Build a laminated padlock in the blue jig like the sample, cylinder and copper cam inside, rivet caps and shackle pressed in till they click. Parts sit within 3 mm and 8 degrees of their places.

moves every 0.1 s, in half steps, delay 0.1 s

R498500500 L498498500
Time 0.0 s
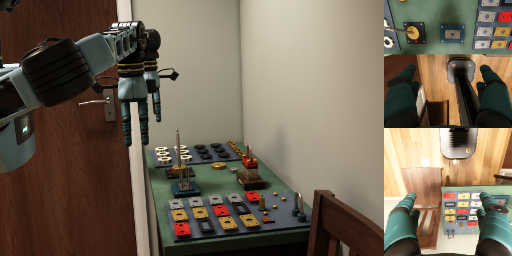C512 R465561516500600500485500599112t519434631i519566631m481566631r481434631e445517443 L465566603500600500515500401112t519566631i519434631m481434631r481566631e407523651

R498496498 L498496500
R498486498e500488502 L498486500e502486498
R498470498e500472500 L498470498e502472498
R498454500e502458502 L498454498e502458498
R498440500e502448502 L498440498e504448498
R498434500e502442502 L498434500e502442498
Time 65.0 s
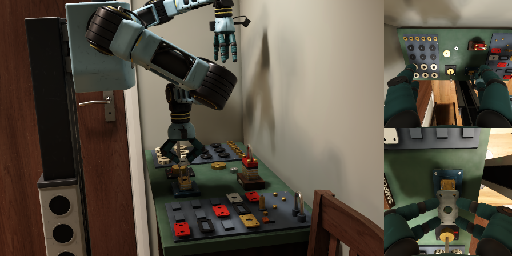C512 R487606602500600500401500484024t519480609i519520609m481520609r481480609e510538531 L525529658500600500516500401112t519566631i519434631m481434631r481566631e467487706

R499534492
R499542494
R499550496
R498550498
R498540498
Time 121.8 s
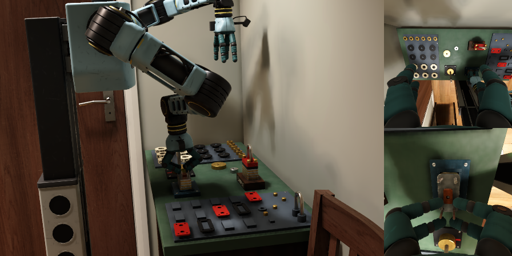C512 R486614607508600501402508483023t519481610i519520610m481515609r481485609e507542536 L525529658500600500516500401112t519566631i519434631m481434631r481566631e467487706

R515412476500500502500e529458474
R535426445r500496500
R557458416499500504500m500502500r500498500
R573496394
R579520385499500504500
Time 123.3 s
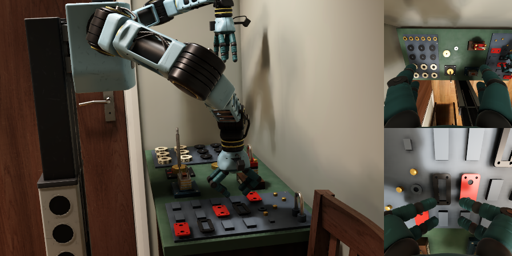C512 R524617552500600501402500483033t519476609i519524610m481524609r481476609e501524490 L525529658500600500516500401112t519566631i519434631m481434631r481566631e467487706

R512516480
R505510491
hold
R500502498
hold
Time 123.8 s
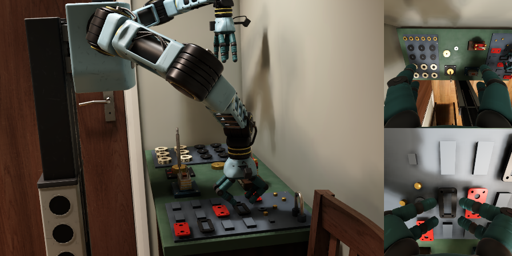C512 R526620548500600500402500483033t519476609i519524610m481524609r481476609e500525489 L525529658500600500516500401112t519566631i519434631m481434631r481566631e467487706

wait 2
R498510500
R500520502
R500528502
R498526502
R498518500
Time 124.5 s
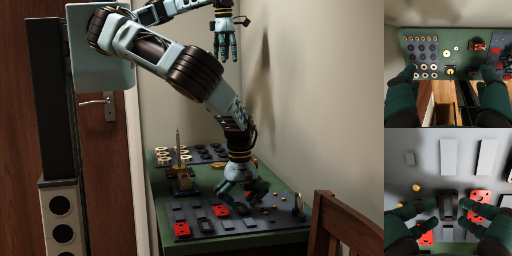C512 R527623549500600500402500483033t519476609i519524610m481524609r481476609e500526490 L525529658500600500516500401112t519566631i519434631m481434631r481566631e467487706

hold
hold
hold
Rt500505500i500496500m500495500r500505500
hold
Rt500505500i500495500m500495500r500505500
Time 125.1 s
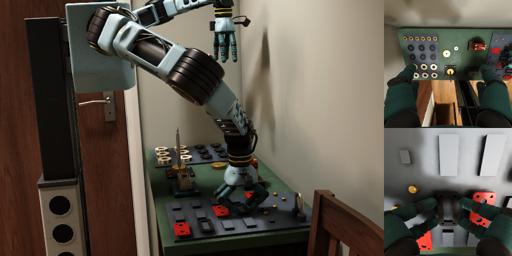C512 R527625549500600500402500483031t519476609i519524610m481524609r481477609e501527491 L525529658500600500516500401112t519566631i519434631m481434631r481566631e467487706

Rt500501499i500498499m500499499r500501499
Rt500503498i500494497m500495497r500505497
Rt500504498i500494497m500494497r500506497
R498500500t500504498i500494497m500493497r500507497
R493492505t500505497i500493496m500493496r500507496
R484484516i500492496m500492496r500508496
R467474541t500506497m500491495r500509495e512496515
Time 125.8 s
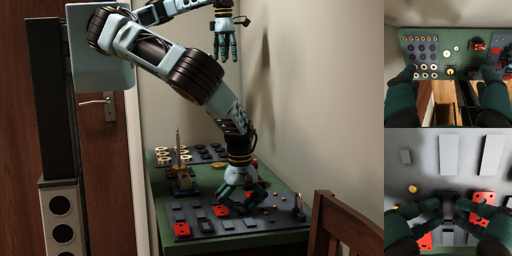C512 R526625549500600500402500483024t519480609i519520609m481520609r481480609e501527491 L525529658500600500516500401112t519566631i519434631m481434631r481566631e467487706

R448466565i500491495
R431460588
R420458599
R417456606
R415456606
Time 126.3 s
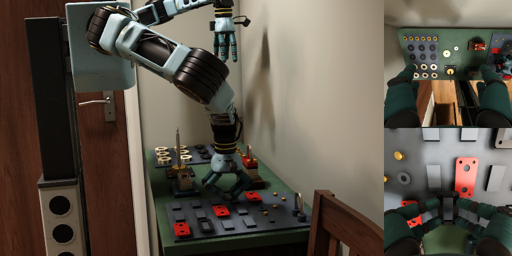C512 R515618564501600500402501483024t519480609i519520609m481520609r481480609e505529498 L525529658500600500516500401112t519566631i519434631m481434631r481566631e467487706

R415456606500502502500
R415456606
R415456606
R417458604e520522604
R422464597
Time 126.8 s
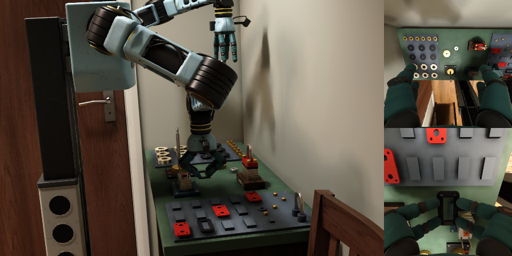C512 R499609586500600500401500484024t519480609i519520609m481520609r481480609e510534516 L525529658500600500516500401112t519566631i519434631m481434631r481566631e467487706

R432472584
R450486561
R469496536
R482502518
R491504507
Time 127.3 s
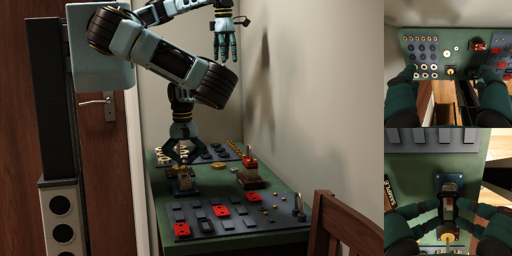C512 R488605601500600500401500484024t519480609i519520609m481520609r481480609e511537529 L525529658500600500516500401112t519566631i519434631m481434631r481566631e467487706

hold
hold
hold
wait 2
R499498496
R499498494
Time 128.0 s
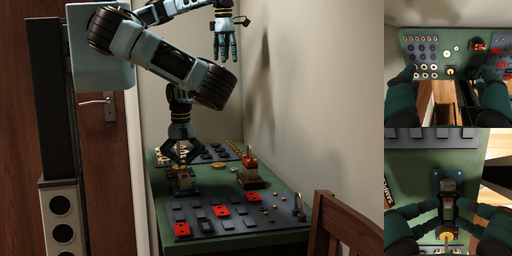C512 R487606602500600500401500484024t519480609i519520609m481520609r481480609e510538530 L525529658500600500516500401112t519566631i519434631m481434631r481566631e467487706

hold
hold
hold
hold
R499510496
R499520494
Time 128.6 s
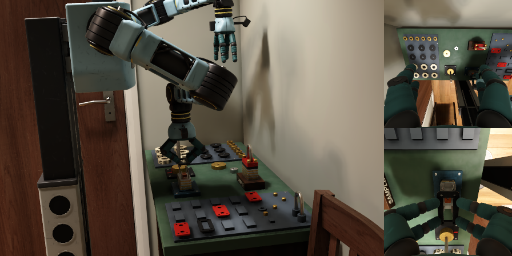C512 R487606601500600500401500484024t519480609i519520609m481520609r481480609e510538530 L525529658500600500516500401112t519566631i519434631m481434631r481566631e467487706

R499528494
R499530494
R499530496
R497530496
R498528498
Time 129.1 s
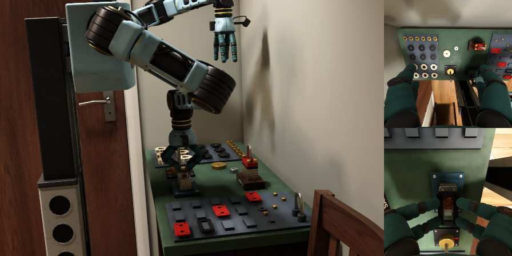C512 R487611601500600500401500483024t519480609i519520609m481520609r481480609e509539529 L525529658500600500516500401112t519566631i519434631m481434631r481566631e467487706

R498524498
R498520498
R500516498
R500510498
hold
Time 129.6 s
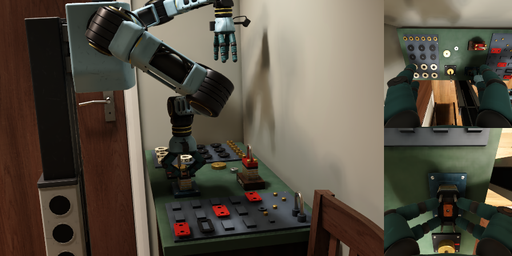C512 R487616601500600500401500484024t519480609i519520609m481520609r481480609e508541530 L525529658500600500516500401112t519566631i519434631m481434631r481566631e467487706

R498502498
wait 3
Rt500503499i500495498m500495498r500505498
Rt500501500i500500501m500500499r500500499
Rt500498500i500502500m500502500r500498500
R500498498t500496500i500504500m500504500r500496500
R499486496
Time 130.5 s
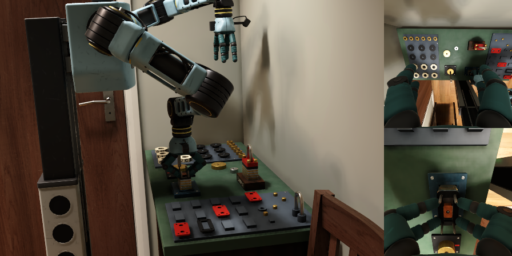C512 R487617601500600500401500484027t519479609i519522609m481522609r481479609e508542530 L525529658500600500516500401112t519566631i519434631m481434631r481566631e467487706

R499472492t500497500r500497500
R502454471
R509444446r500499500
R515456413
R521476388
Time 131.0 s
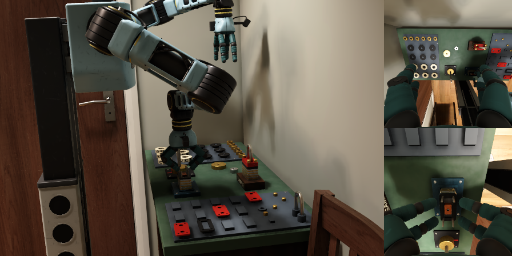C512 R488609596500600500401500484032t519476609i519524609m481524609r481476609e509539526 L525530658500600500516500401112t519566631i519434631m481434631r481566631e467487706

R523496372498502500500
R525506368
R524510366
R525512368500502500500
R525512368
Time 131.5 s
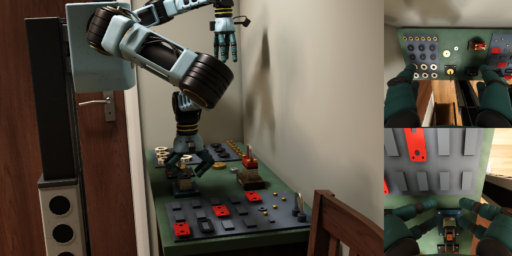C512 R494609567500600500401500484032t519476609i519524609m481524609r481476609e504529496 L525529658500600500516500401112t519566631i519434631m481434631r481566631e467487706

R525512368
R525510368
R523512368498502500500
R525514368
R523520372
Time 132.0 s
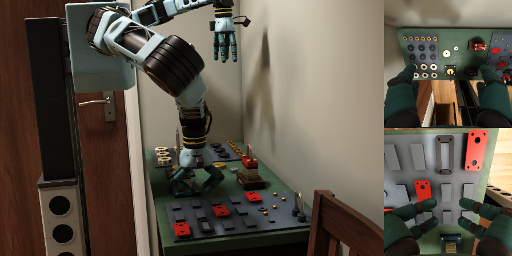C512 R499612540499600501401499485032t519476609i519524609m481524609r481476609e487518475 L525529658500600500516500401112t519566631i519434631m481434631r481566631e467487706

R520530390
R515540415
R509540448
R505532473
R501522490
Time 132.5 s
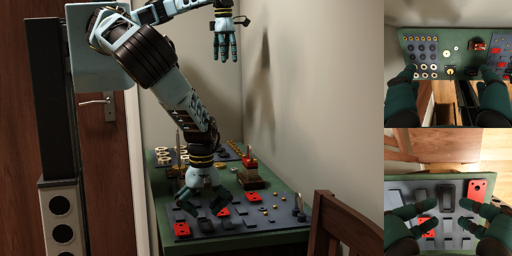C512 R502619524499600500401499486032t519476609i519524609m481524609r481476609e479515470 L525529658500600500516500401112t519566631i519434631m481434631r481566631e467487706

hold
R498506500
hold
hold
hold
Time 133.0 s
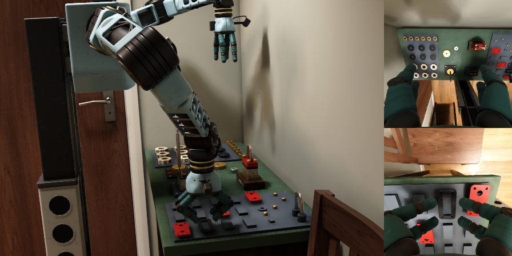C512 R502620523499600500401499486032t519476609i519524609m481524609r481476609e479515470 L525529658500600500516500401112t519566631i519434631m481434631r481566631e467487706

hold
hold
R498498502
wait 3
R499510504
R499520506
R501528506
R501526504e520512513
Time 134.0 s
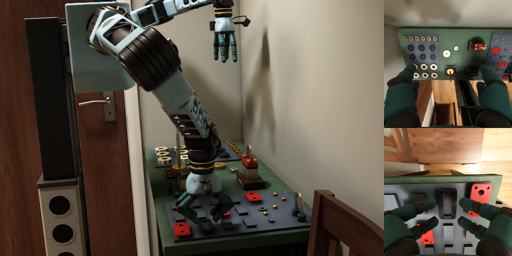C512 R502622524500600500401500486032t519476609i519524609m481524609r481476609e480516471 L525529658500600500516500401112t519566631i519434631m481434631r481566631e467487706

Re515506510
R498508500
hold
hold
hold
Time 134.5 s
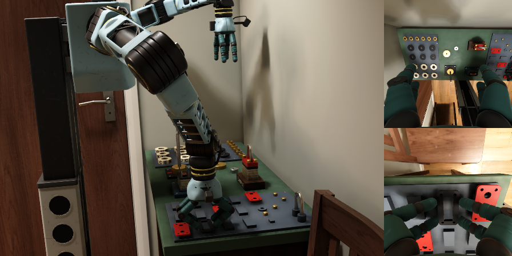C512 R502625524500600500401500486032t519476609i519524609m481524609r481476609e483518473 L525529658500600500516500401112t519566631i519434631m481434631r481566631e467487706

Rt500505500i500495500m500495500r500505500
hold
Rt500505500i500495500m500495500r500505500
Rt500501499i500498499m500498499r500502499
Rt500503498i500495497m500495497r500505497
Rt500504498i500494497m500494497r500506497
R498500502m500493497
